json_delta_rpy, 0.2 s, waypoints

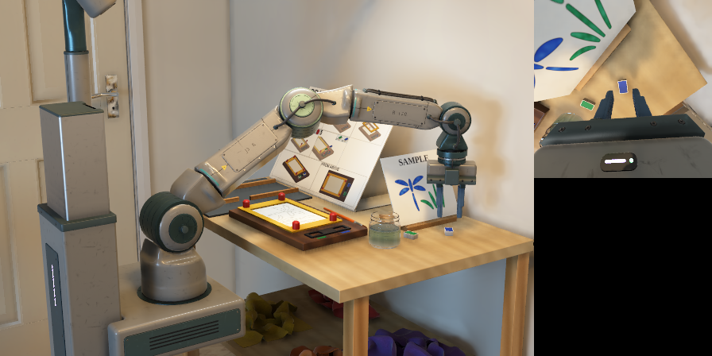R 684 -203 56, 1 0 -100, 75 -66 1, 34. Base. Camera -645 -1563 631, 50 83 -25, 85 -52 -1

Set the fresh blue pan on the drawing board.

{"arm": {"position": {"x": -0.4, "y": -0.8, "z": -20.1}, "rotation": {"roll": 0.0, "pitch": 0.0, "yaw": 1.5}}, "base": {"forward": 0.1, "left": 0.0, "turn_left": 0.0}}
